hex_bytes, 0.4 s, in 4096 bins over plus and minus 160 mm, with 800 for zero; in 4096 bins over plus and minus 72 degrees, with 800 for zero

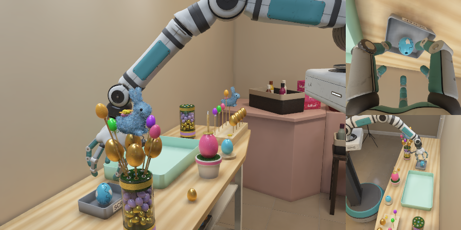R -232 377 923, -28 96 5, -86 -23 -45, 92, tips 0 -55 147, 51 -17 147, 32 44 147, -32 43 146, -51 -17 147. Base. Camera 507, -1 22 98, 100 4 0

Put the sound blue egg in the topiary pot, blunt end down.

5D65035297F57BC89C57280080080080F7FF80080D8098007F38098007F27FF800800800800
